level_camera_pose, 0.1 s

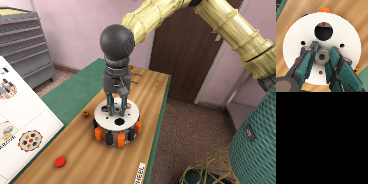R -39 340 345, 1 100 0, -100 1 -6, 26. Camera 463, 6 60 80, 99 -10 0
R490585336501600500400501494026

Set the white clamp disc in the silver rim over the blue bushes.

R490586337501600500400501494000
